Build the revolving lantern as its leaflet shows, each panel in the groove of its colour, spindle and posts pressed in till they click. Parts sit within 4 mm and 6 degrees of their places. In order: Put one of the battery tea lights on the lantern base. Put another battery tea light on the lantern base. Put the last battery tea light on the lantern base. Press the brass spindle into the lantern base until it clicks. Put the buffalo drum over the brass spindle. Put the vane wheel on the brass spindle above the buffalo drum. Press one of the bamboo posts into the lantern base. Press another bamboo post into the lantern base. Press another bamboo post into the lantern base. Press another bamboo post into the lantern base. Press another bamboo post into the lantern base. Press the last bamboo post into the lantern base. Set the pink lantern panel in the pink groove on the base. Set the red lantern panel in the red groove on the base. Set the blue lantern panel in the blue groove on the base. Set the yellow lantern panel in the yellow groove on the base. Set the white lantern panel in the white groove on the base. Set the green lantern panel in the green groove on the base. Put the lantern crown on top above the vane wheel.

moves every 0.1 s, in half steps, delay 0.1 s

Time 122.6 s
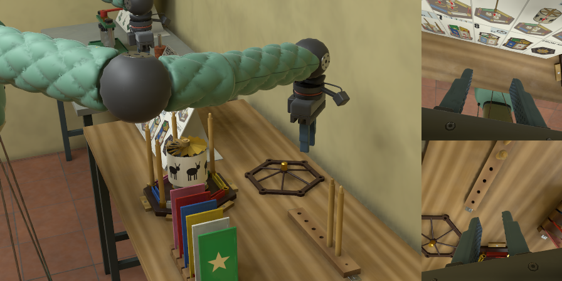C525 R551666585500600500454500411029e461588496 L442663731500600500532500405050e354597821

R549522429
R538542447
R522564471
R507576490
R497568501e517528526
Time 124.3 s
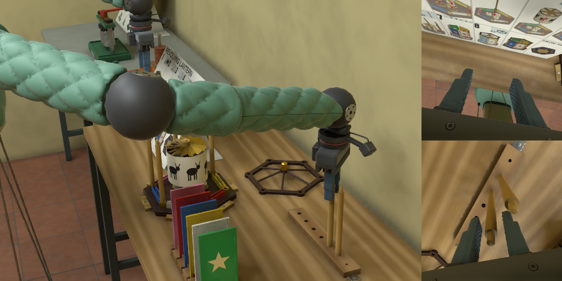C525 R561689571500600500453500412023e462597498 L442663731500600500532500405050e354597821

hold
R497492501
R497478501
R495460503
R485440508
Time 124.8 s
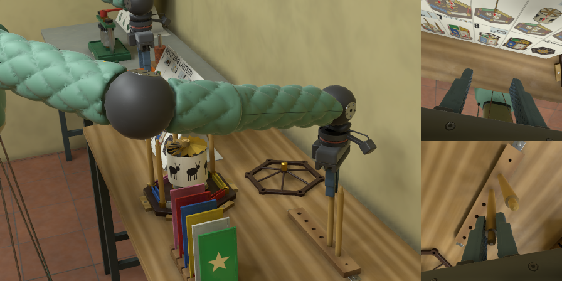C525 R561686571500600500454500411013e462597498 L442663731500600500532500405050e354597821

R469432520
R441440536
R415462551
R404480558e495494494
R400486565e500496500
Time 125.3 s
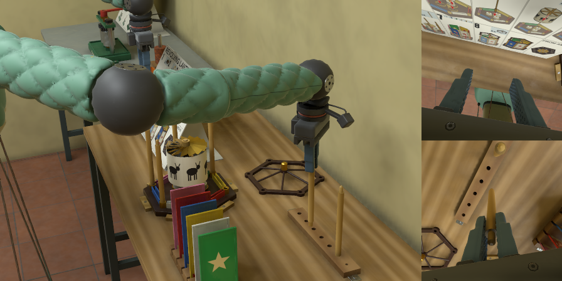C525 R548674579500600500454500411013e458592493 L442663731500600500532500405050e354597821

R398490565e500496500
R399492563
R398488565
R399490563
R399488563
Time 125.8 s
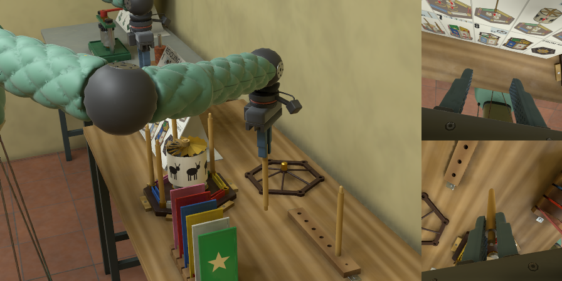C525 R522672595500600500453500411013e456591490 L442663731500600500532500405050e354596821

R399488563e518500522
R399490563e520496523
R398492565
R399496561
R405506556
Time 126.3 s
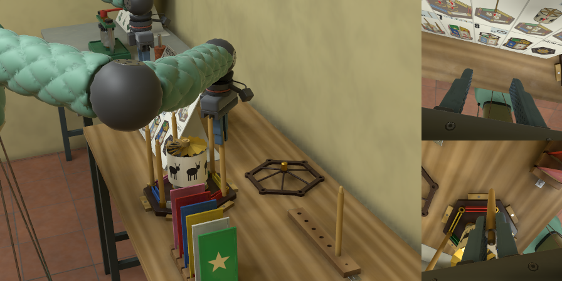C525 R496670611500600500453500411013e458590492 L442663731500600500532500405050e354597821

R428526542
R456542526
R479540512
R492530504
R499512497
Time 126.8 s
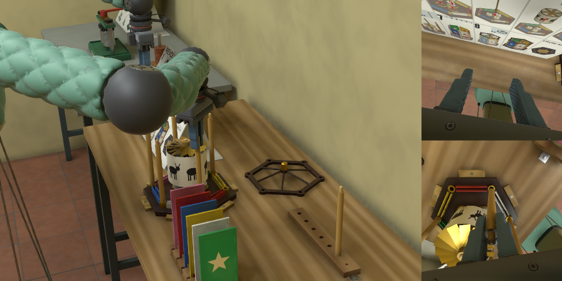C525 R483678620500600500454500411013e462595498 L442663731500600500532500405050e354597821

hold
R498496499
hold
hold
R498498499
hold
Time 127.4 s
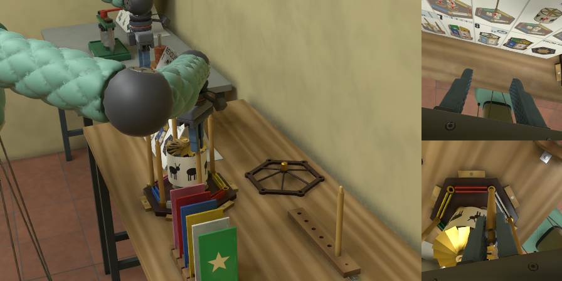C525 R483679620500600500454500411013e462596498 L442663731500600500532500405050e354597821

R497498501
hold
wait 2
R498500499
R496502499
R496506499e507502511
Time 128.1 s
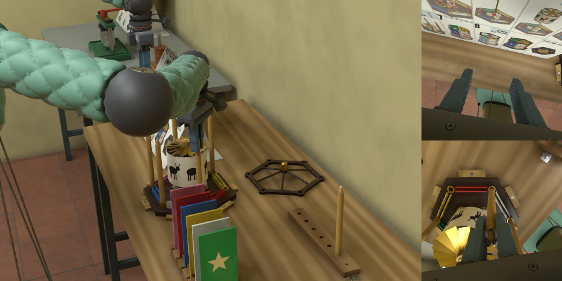C525 R483680620500600500454500411013e462596498 L442663731500600500532500405050e354597821

R498508499e508498509
R498508499e507504511
R498510499
R498510499
R498510499
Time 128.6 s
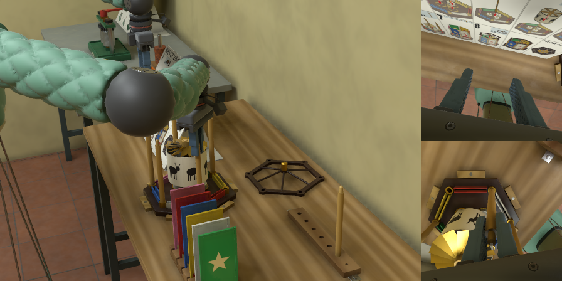C525 R483683620500600500453500411013e463596499 L442663731500600500532500405050e354597821

R496510499
R496510499
R498508499
R498512499
R498516499
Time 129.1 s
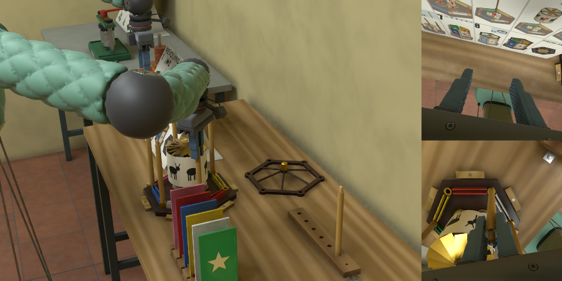C525 R483685620500600500453500411013e463597499 L442663731500600500532500405050e354597821

R498520499
hold
hold
hold
R496508499
R496500499500500500516
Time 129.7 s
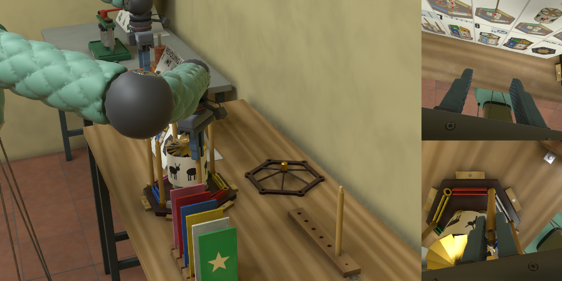C525 R483685620500600500454500411013e463598499 L442663731500600500532500405050e355597821

R496498499
hold
hold
R496494501
R497478501
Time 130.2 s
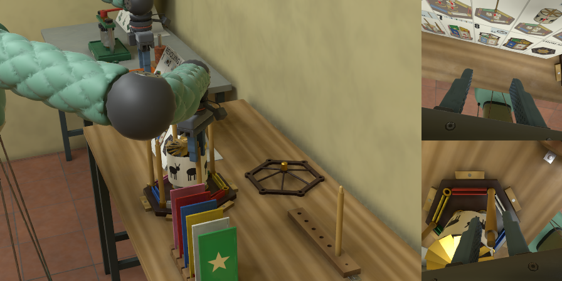C525 R483685620500600500454500411029e463598499 L442663731500600500532500405050e354597821

R498460499
R499432497e502472501
R501414496e501464498
R519414487500498500500
R539434470500496500500
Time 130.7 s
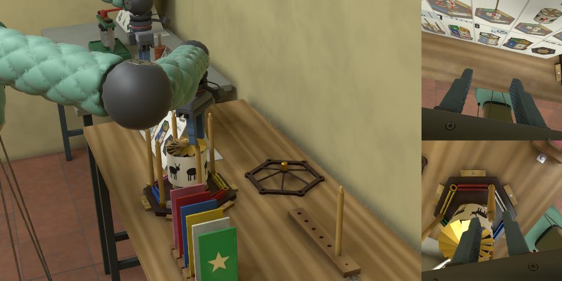C525 R485669619500600500454500411029e461591496 L442663731500600500532500405050e354596821

R564464451500492500500
R584482438500490500500
R592496432500488500500
R592500432500488500500e490494486
R593500431500488500500
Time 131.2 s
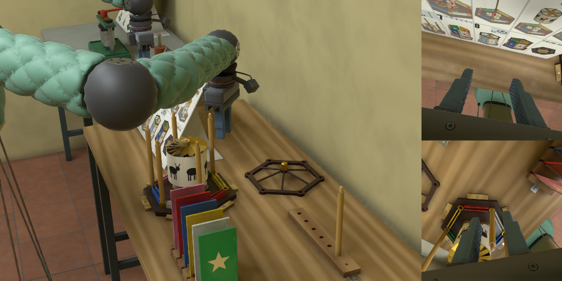C525 R505665604499600500462500407029e455589489 L442663731500600500532500405050e354597821

R595498431501488498500
R590500434501488498500
R590500434499488497500
R592500432498490499500
R592500432498490499500e516502517
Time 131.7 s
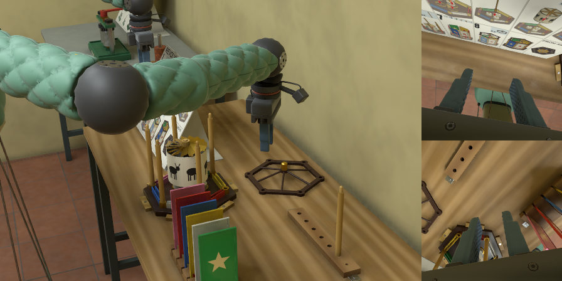C525 R528665588500600501472500404029e453589486 L442663731500600500532500405050e354597821

R592500432499488497500e519496521
R592498434499488497500
R590498434501488498500
R589502436501488498500
R579518443498490499500
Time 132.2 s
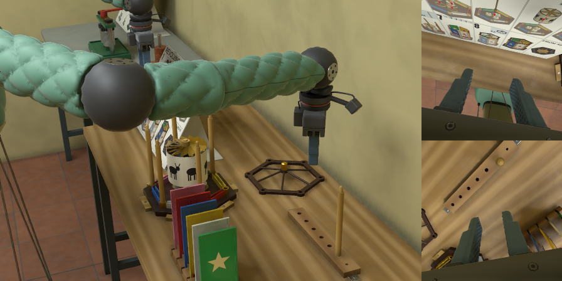C525 R553666570500600501482501402029e455588489 L442663731500600500532500405050e354597821

R564538455498492499500
R537562474
R514576490
R500572500e520528529
R496556501
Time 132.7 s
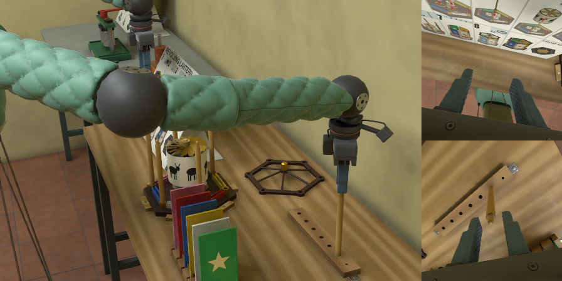C525 R565680561499600500486500401029e460594494 L442663731500600500532500405050e354597821

R496538501
R495524503
R499508504
hold
R497496501
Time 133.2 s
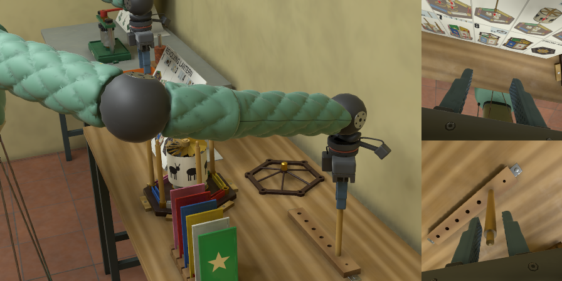C525 R565689561500600500486500401029e461597496 L442663731500600500532500405050e354596821

hold
hold
hold
R497494503
hold
R497494503
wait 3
R496494501500500500471
hold
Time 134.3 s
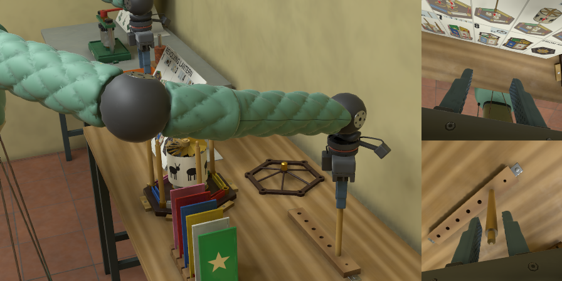C525 R564688562500600500486500401029e461597496 L442663731500600500532500405050e354596821

R497496501
hold
hold
hold
R497488501
R497472501
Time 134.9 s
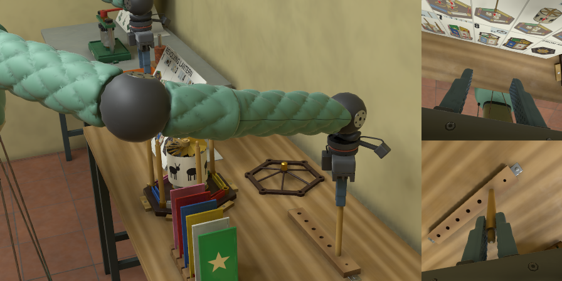C525 R564688562500600500486500401013e461597496 L442663731500600500532500405050e354596821

R492450506
R484434516
R468436536
R447452563
R431470581e509490511
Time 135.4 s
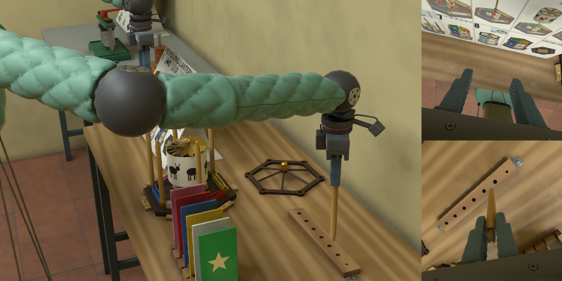C525 R560676567500600500486500401013e459593494 L442663731500600500532500405050e354596821

R426484588e514490517
R426488588
R426490590
R426490590
R423490591
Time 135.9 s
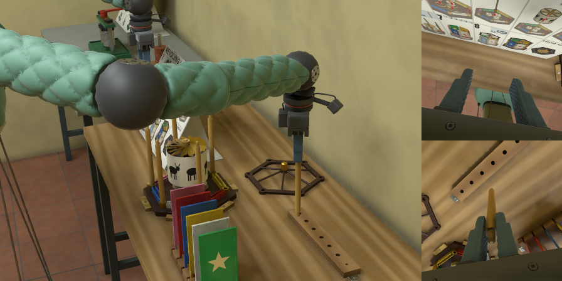C525 R540672592500600500486500401013e460591495 L442663731500600500532500405050e354597821

R424490589
R423488591e531500543
R426490588e532498546
R423490591e533498548
R424490589 Le509502497
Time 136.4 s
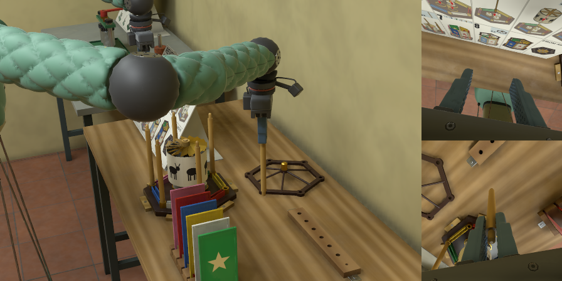C525 R521671615500600500486500401013e466590503 L442663731500600500532500405050e354597821

R425488587e535504557
R427492586
R428508582
R440516571
R458534548
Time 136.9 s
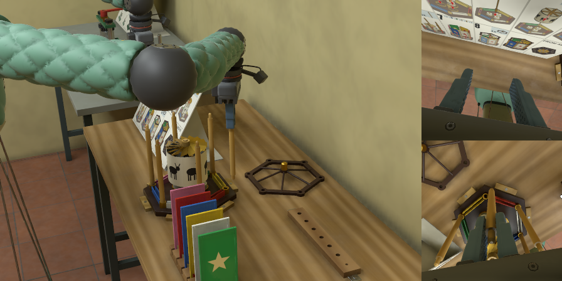C525 R504670635500600500486500401013e472591513 L442663731500600500532500405050e354596821

R478542523
R492534506
R496518499
R497508497
hold
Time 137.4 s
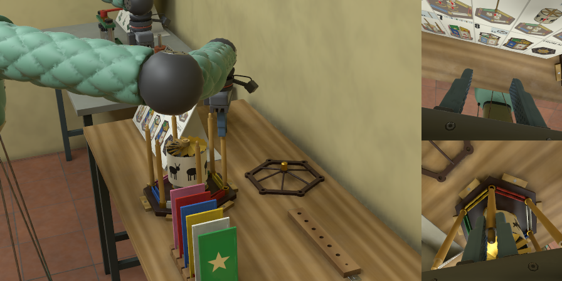C525 R500679640500600500486500401013e475595519 L442663731500600500532500405050e354596821

hold
hold
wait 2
R501498496
hold
hold
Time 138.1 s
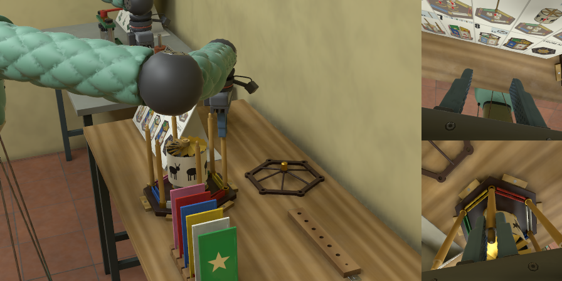C525 R500679639500600500486500401013e474596518 L442663731500600500532500405050e354596821

hold
R498500499
R498504499
R498506499
R498508499
R498508499
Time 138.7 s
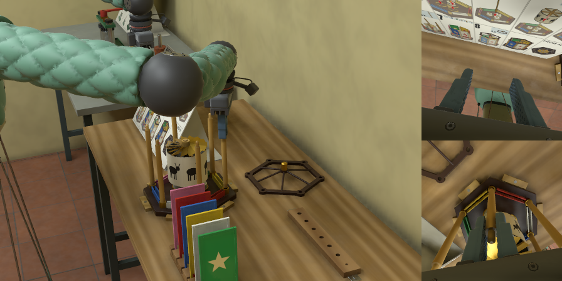C525 R501680639500600500486500401013e474596519 L442663731500600500532500405050e354596821

R499510497
R499510497e506504514
R499510497
R498508499
R498510499
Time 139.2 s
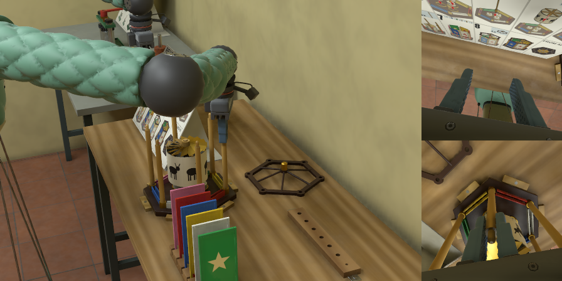C525 R501684639500600500486500401013e475597519 L442663731500600500532500405050e354596821

R498508499
R499514497
R499518497
R499522497
hold
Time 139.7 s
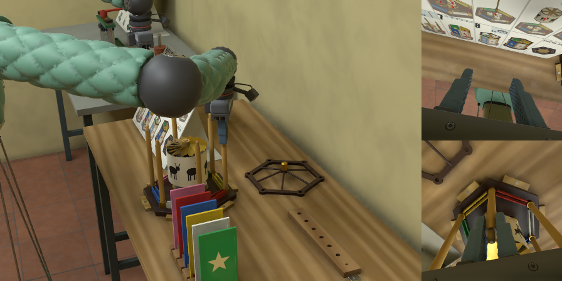C525 R501684639500600500486500401013e475597520 L442663731500600500532500405050e354596821

hold
hold
R499508497
R499500497500498500516
R499498497
hold
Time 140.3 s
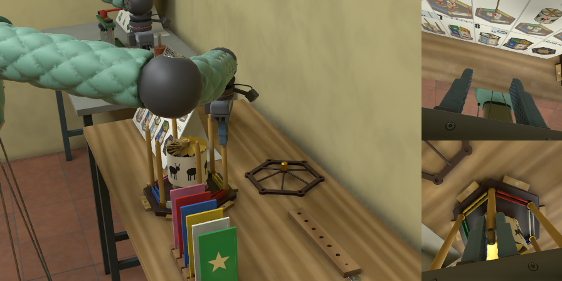C525 R501685639500600500487500401013e475598520 L442663731500600500532500405050e354596821

hold
hold
hold
R496494499
R496480499
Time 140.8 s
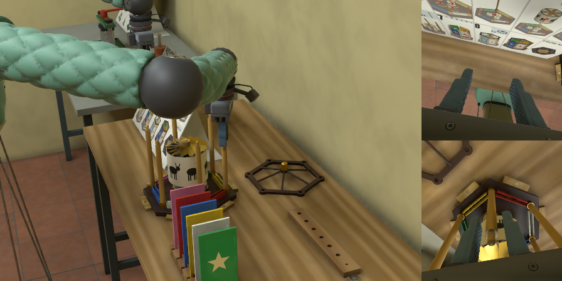C525 R501685639500600500487500401029e475598519 L442663731500600500532500405050e354596821

R498460499
R498432499
R495414494
R489418476500496500500e493464483
R482438450500490500492
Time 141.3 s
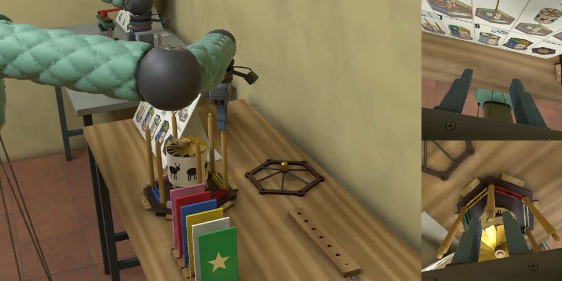C525 R500670639500600500487500401029e474593517 L442663731500600500532500405050e354596821

R473470420500484500500
R466490399500480500500
R462504388499478502500
R460508385499478502500
R461510389500478500500e431500413
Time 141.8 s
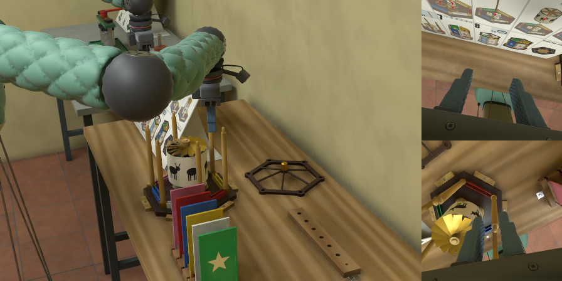C525 R492666616500600500503500400021e462589498 L442663731500600500532500405050e354596821

R461508391500478500500
R461506391500478500500
R461508391498478499500
R462516394498478499500
R465526403500480500500
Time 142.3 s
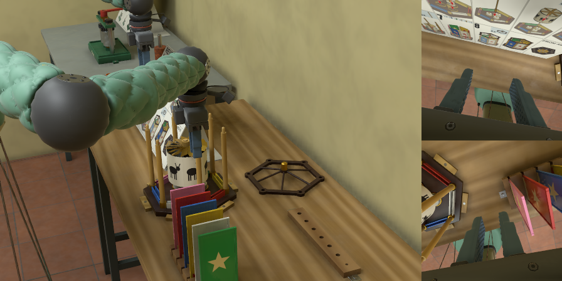C525 R482669584501600500525500403021e434590469 L442662731500600500532500405050e354596821

R474544429499486502500
R484562457497492501500
R492564485498496499500e510508507
R497554497
R499536502
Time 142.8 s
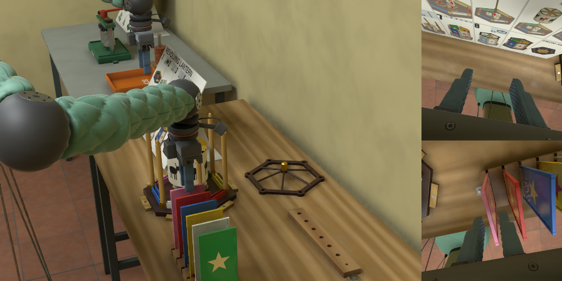C525 R478683574500600500533500405021e427592464 L442663731500600500532500405050e354596821

R496524501500500500500
R496508501
hold
hold
hold
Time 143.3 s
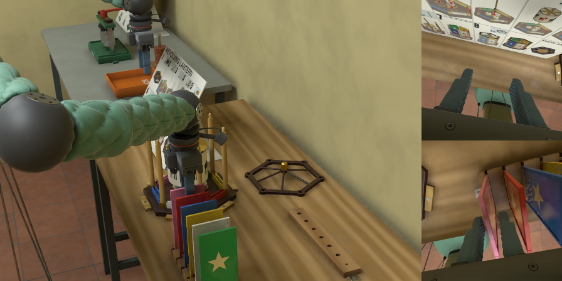C525 R478687573500600500533500405021e427593464 L442662731500600500532500405050e354596821

hold
hold
hold
R497496503
hold
hold
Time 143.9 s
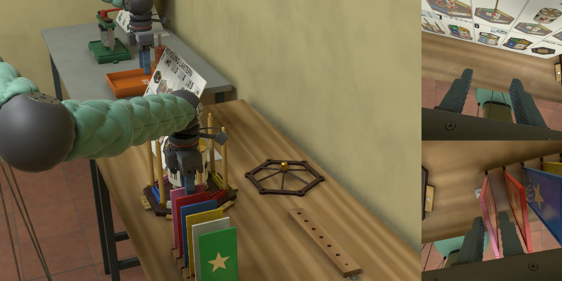C525 R478687574500600500533500405021e428593465 L442663731500600500532500405050e354596821

hold
R497498501500500500479
hold
hold
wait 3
R497486501
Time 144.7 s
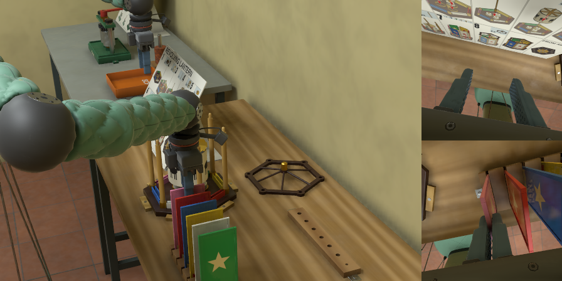C525 R478687574500600500533500405004e428593465 L442663731500600500532500405050e354596821

R497470501
R497444503
R496416505
R496394513500498500500
R490390524500494500500
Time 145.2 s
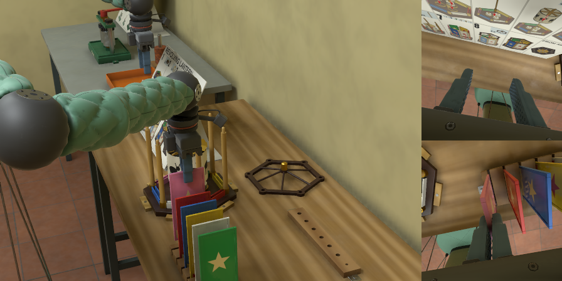C525 R478674575500600500533500405004e426591463 L442663731500600500532500405050e354596821

R487390540500492500500e532476518
R486396552499492502500e544470533
R484404566499490502500e559476539
R480414578500486500500e569478553
R476422589500484500500e580474565
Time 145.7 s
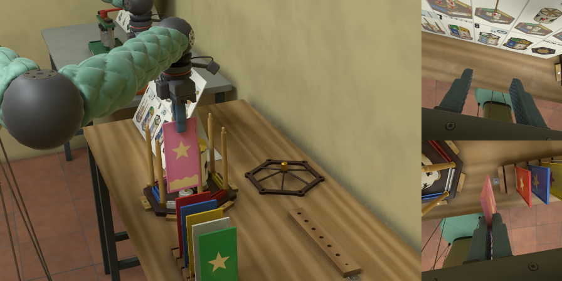C525 R475646589500600500541500409004e435584469 L442663731500600500532500405050e355596821

R472432596500482500500e587470577
R470442602500482500500e590472587
R470450608500482500500e591470591
R472458609500482500500e589470599
R472464609500480500500e584472606
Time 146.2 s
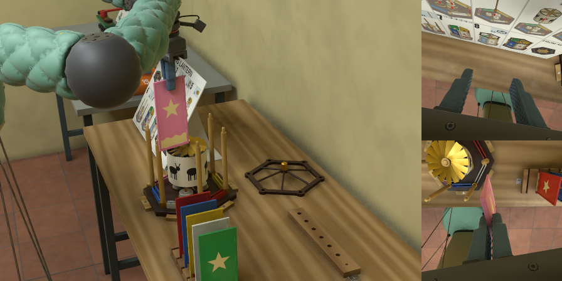C525 R469633613500600500554500416004e452577485 L442663731500600500532500405050e355596821

R470466608502480501500e577474610
R470466610502480501500
R470470610500480500500
R470478610500480500500e563484620
R472498604503482499500e552490615
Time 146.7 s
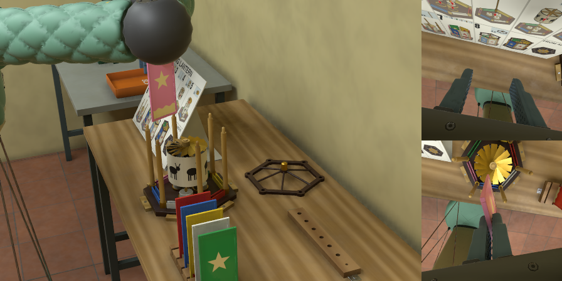C525 R462625642500600499568499427004e471570513 L442663731500600500532500405050e354596821

R476524591503484499500
R480548565502488501500
R490564532
R495572509500498500500
R499574497e508542513
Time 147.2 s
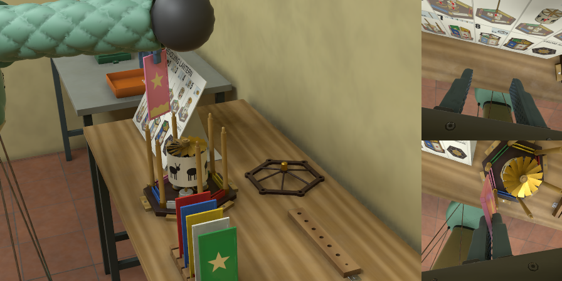C525 R458635660500600500576500434004e481572535 L442663731500600500532500405050e354596821

R499580497e507544511
R499598497e506556506
R498612499e507568511
R499612497e503568509 Le509500497
R499602497e503560509
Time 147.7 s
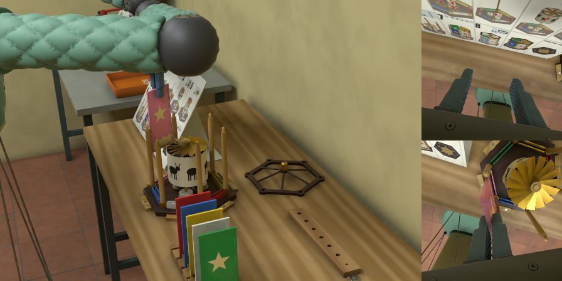C525 R458663660500600499576500435004e483587538 L442662732500600500532500405050e354596821

R497588495503500499500e500554506
R499560497
R497542497
R499522497
R499506497
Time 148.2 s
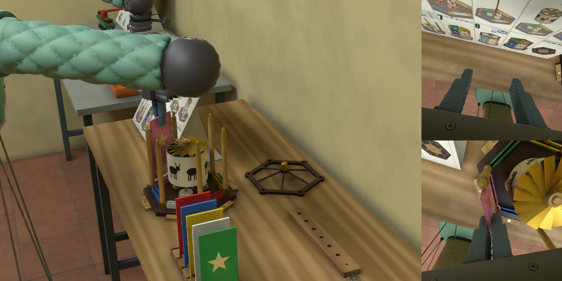C525 R457679660500600500576500435004e482596539 L442663731500600500532500405050e354596821

hold
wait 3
R499498496
R500498494
hold
hold
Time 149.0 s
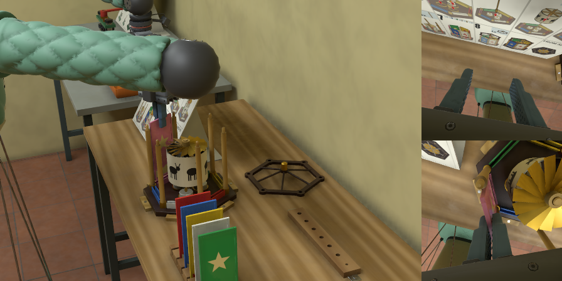C525 R458679659500600500576500435004e482596538 L442663731500600500532500405050e354596821

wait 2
R500502500
R500508500
R499510497
R499510497
R499510497
